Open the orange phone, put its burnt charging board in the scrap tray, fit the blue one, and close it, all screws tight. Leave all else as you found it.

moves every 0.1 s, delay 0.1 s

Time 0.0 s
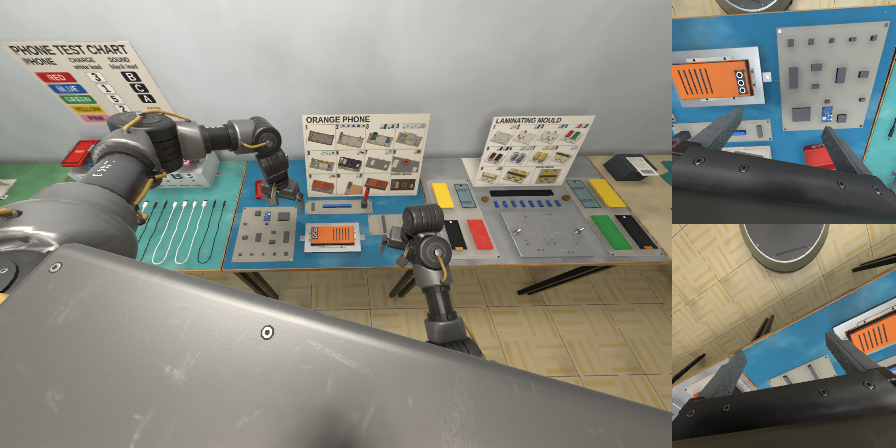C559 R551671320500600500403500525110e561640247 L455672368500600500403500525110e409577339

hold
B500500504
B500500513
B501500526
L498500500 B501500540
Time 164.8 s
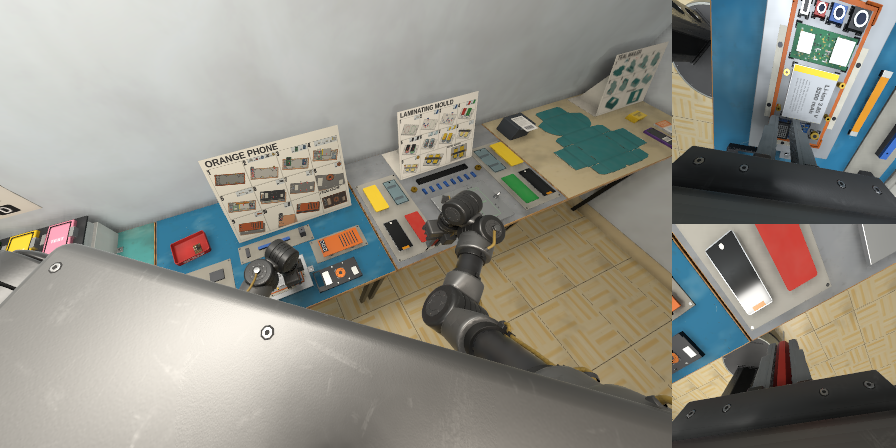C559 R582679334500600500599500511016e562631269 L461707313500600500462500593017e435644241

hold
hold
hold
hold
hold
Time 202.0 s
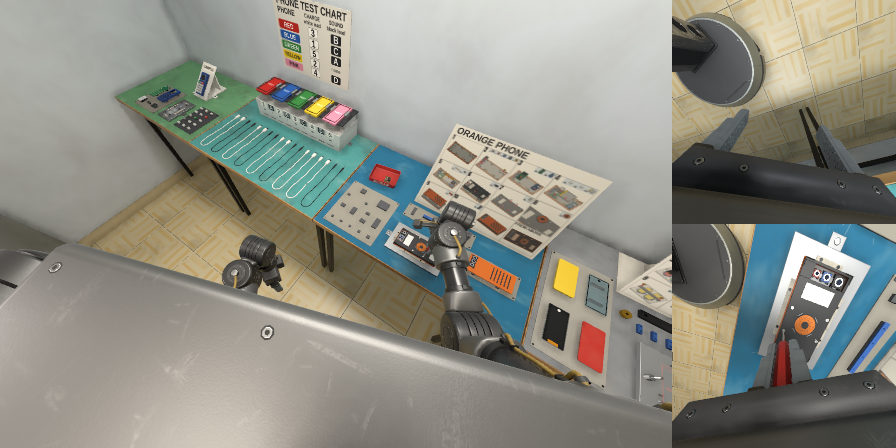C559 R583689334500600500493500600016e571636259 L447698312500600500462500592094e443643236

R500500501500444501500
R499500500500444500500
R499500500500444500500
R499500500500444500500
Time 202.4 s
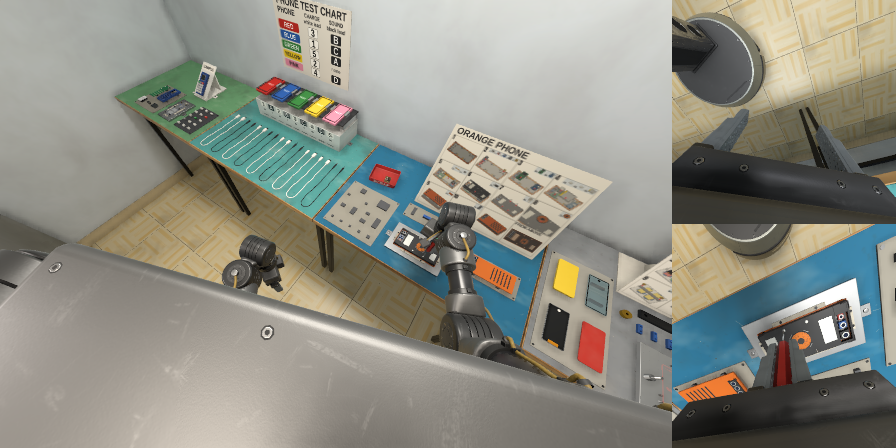C559 R583690334500600500422500563016e570636258 L447698312500600500462500592094e443643236

R499499501500443500500
R499499501500444500500
R499500500500444500500
R499500499500444500500
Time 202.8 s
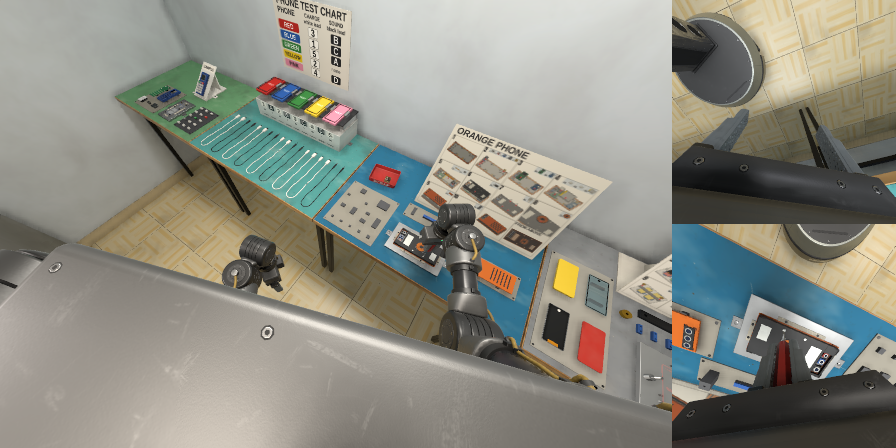C559 R583689335500600500401500486016e570636258 L447698312500600500462500592094e443643236

R499500499500443500500
R499500499499443500500
R499500499499444500500
R500500500500443500500
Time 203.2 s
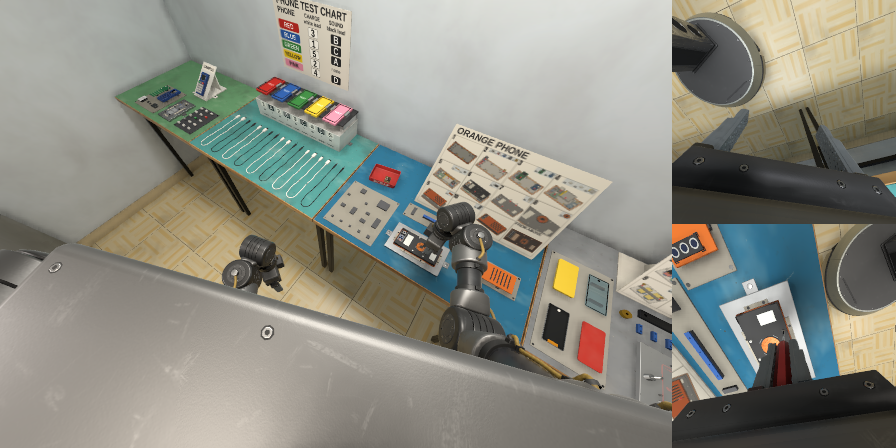C559 R582690334500600500444500417016e571635260 L447698312500600500462500592094e443643236

R500500499500443501500
R500500499500444500500
R500500499500444500500
R501500499500444500500
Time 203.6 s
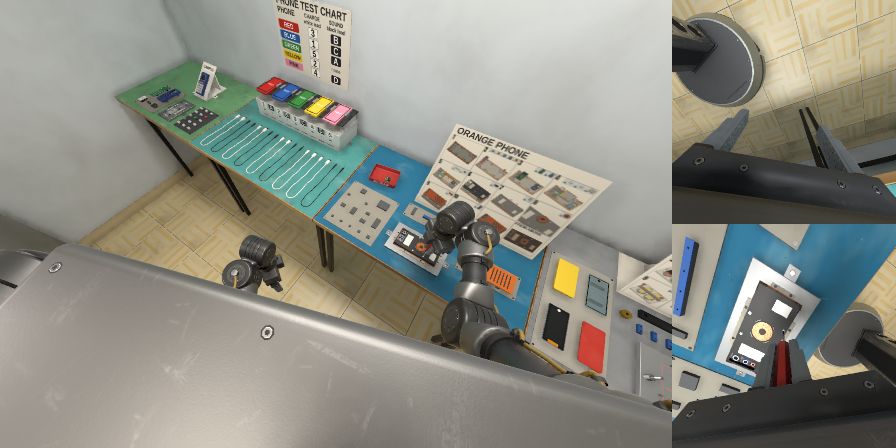C559 R582690334500600500523500403016e572633263 L447698312500600500462500592094e443643236

R501500499499444501500e505495508
R501499500500444500500e501499503
R500499499500444500500e499501500
R500500499500446500500e500500500
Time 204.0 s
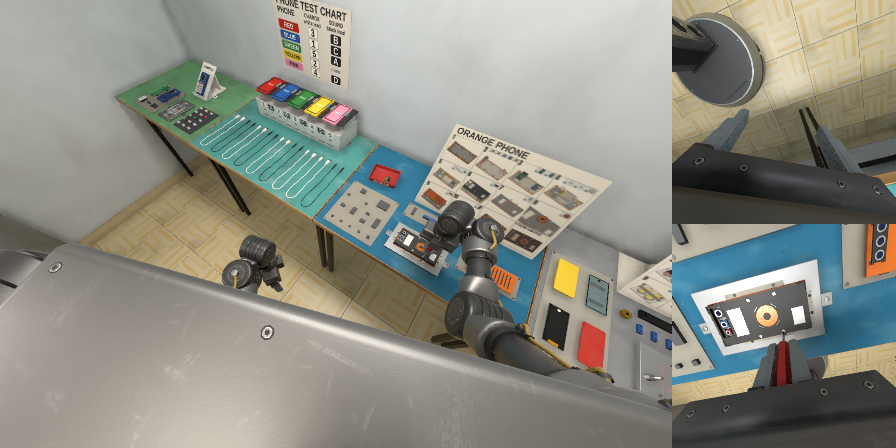C559 R583690334500600500587500451016e574631266 L447698312500600500462500592094e443643236

R500501499500461500500
R501503500500477500500
R500504500500490500500e505500499
R500505500e504501497
